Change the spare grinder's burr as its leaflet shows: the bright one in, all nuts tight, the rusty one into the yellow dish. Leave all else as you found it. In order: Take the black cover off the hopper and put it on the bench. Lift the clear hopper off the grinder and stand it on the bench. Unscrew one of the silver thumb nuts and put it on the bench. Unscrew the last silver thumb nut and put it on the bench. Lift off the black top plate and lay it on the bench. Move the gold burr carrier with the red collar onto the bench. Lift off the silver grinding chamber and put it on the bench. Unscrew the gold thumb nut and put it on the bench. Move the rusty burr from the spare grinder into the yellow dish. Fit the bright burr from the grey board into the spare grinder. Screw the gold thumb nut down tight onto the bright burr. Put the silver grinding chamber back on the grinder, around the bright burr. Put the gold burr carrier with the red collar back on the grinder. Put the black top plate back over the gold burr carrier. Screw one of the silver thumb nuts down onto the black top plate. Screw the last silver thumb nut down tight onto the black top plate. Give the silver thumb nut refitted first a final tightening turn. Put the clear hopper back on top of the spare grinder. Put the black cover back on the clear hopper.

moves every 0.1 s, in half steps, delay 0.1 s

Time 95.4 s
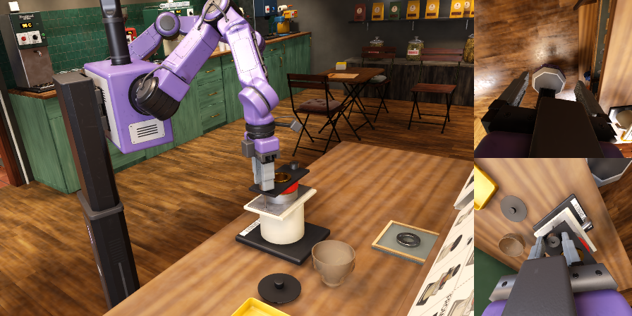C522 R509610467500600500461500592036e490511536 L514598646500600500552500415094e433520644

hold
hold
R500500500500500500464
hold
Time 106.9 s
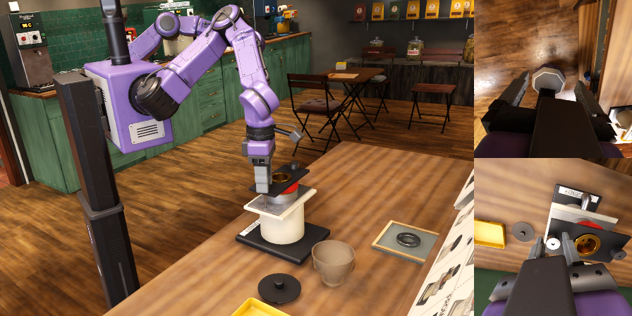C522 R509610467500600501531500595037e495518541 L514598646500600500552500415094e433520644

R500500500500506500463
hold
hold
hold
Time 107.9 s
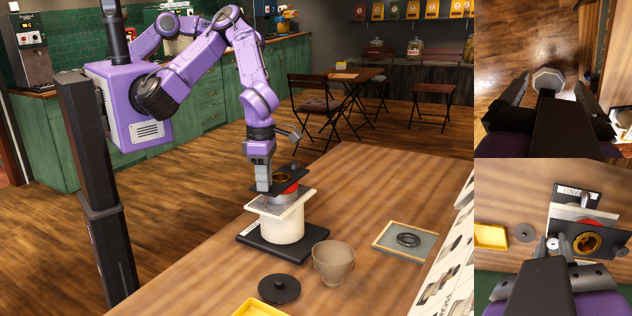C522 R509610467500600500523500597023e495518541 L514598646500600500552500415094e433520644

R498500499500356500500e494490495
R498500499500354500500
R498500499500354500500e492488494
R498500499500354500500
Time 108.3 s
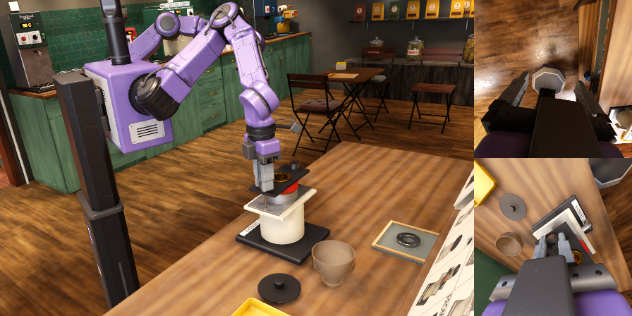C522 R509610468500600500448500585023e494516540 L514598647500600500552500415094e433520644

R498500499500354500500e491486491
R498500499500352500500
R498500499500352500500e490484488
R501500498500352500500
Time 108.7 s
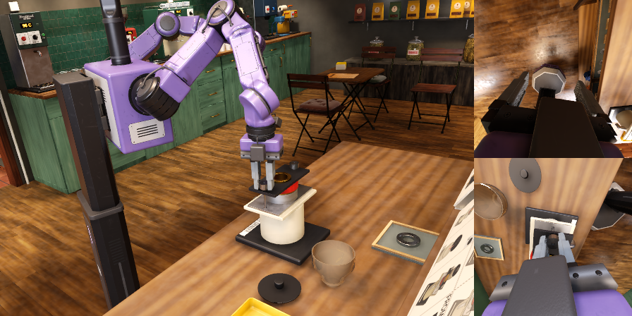C522 R509610468500600500402500521023e493514538 L514598647500600500552500415094e433520644

R501500498500354500500e488482485
R501500498500354500500
R501500498500354500500e483478480
R501500498500354500500
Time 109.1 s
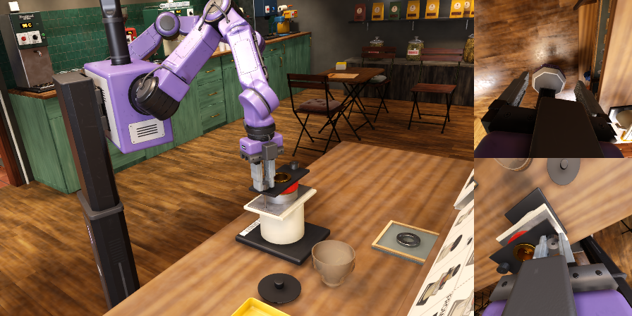C522 R509610468500600500418500443023e490511536 L514598647500600500552500415094e433520644

R501500498500354500500e481476476
R501500498500354500500
R501500498500352500500e476474472
R500500500500352500500
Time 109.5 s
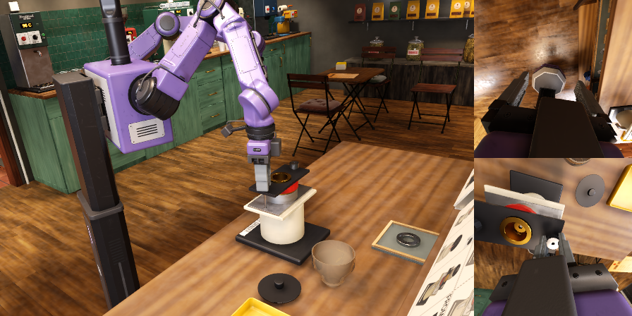C522 R509610467500600500485500401023e487507532 L514598646500600500552500415094e433520644

R500500500500352500500e470474466
R502500501500354500500
R502500501500354500500e467474460
R502500501502362501500
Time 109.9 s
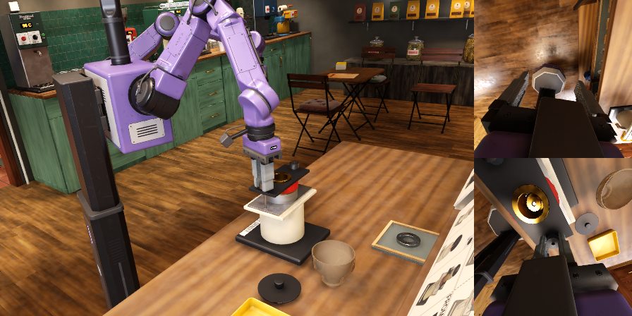C522 R509610467500600500562500422023e482502527 L514598646500600500552500415094e433520644

R502500501502398501500
R502500501502450501514
R499500502503522499500e507504508
R499500502501582498500
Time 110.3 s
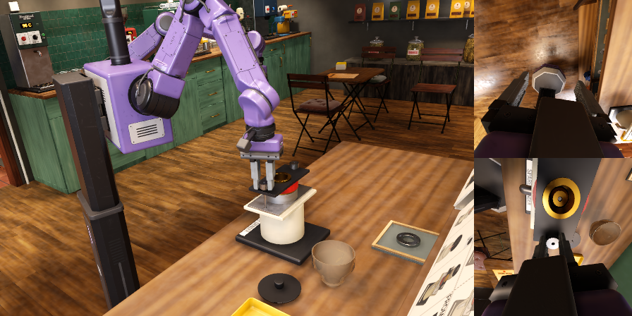C522 R509610467500600500596500472037e478499521 L514598646500600500552500415094e433520644

R499500502500622500500
R500500500500640500500e535528541
R500498500500644500500
R500500500500646500500e534532538
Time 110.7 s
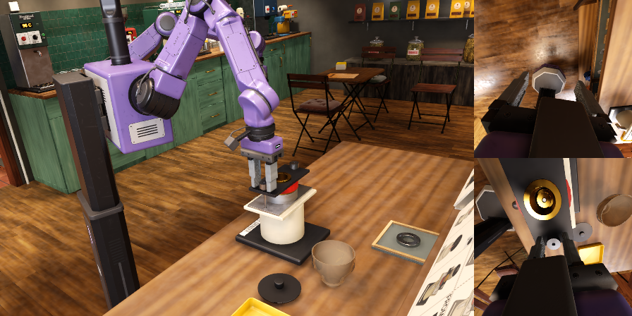C522 R509610467500600500568500427037e482502526 L514598646500600500552500415094e433520644

R500500500500646500500
R500500500500646500500e529530531
R500500500500646500500
R500500500500646500500e523528525
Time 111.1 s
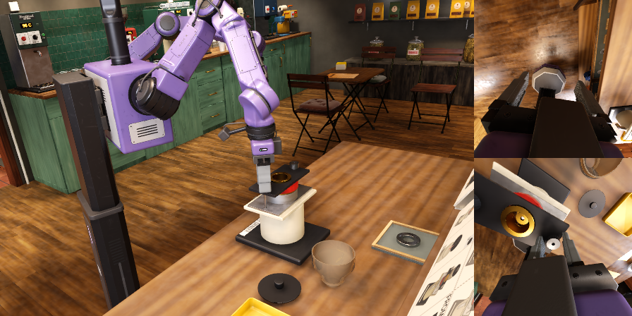C522 R509610467500600500494500400037e487506532 L514598646500600500552500415094e433520644

R500500500500646500500
R500500500500646500500e518526521
R500500500501646498500
R500500500501646498500e516524517
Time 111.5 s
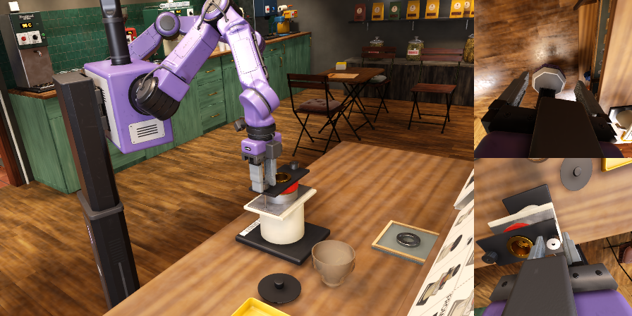C522 R509610467500600500423500436037e490510536 L514598646500600500552500415094e433520644

R498500499501646498500
R498500499500648500500e515522515
R500500500500648500500
R500500500500646500500e513518514
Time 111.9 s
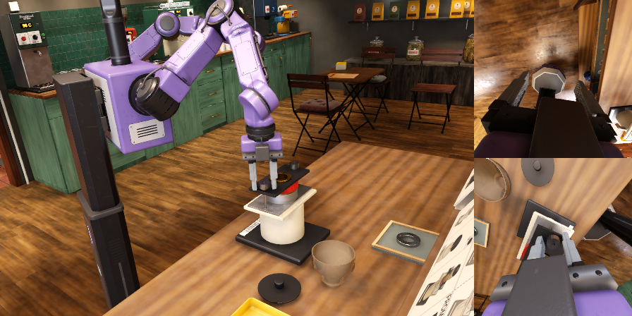C522 R509610467500600500401500512037e492514538 L514598646500600500552500415094e433520644

R500500500500646500500
R500498500500646500500e511518510
R500498500500646500500
R500500500500646500500e509516509
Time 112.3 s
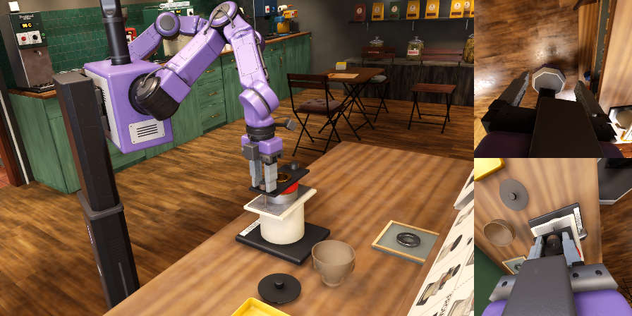C522 R509610467500600500441500580037e494516540 L514598646500600500552500415094e433520644

R500500500500646500500
R500500500500640500500e507512508
R500500500500602500500
R500500500500558500500
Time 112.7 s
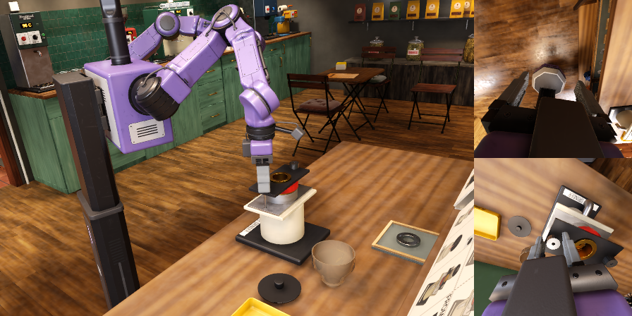C522 R509610467500600500517500599037e495518541 L514598646500600500552500415094e433520644

hold
R499500502500506500463
hold
hold
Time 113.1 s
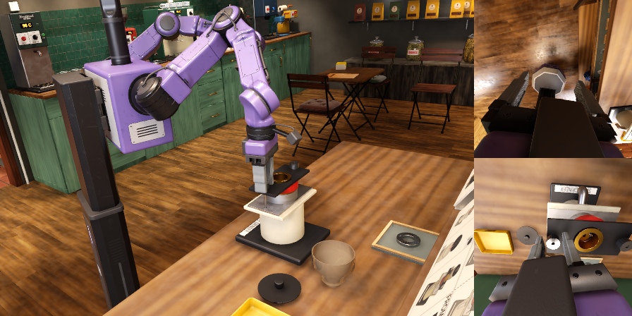C522 R509610467500600500541500591037e496519542 L514598646500600500552500415094e433520644

hold
hold
hold
R500498500500456500500
R500498500500410500500e497494496
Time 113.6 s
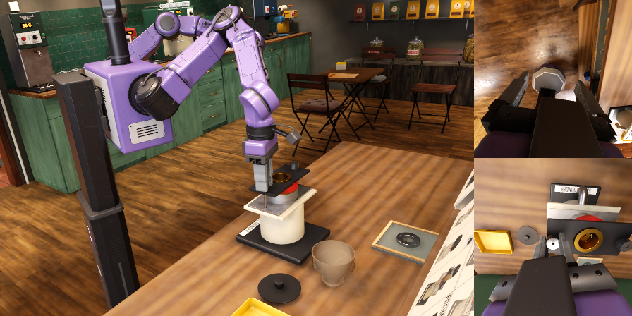C522 R509610467500600500540500592024e496519542 L514598646500600500552500415094e433520644

R500498500500374500500
R500498500500360500500e496492495
R500498500500356500500
R500498500500354500500e492490494
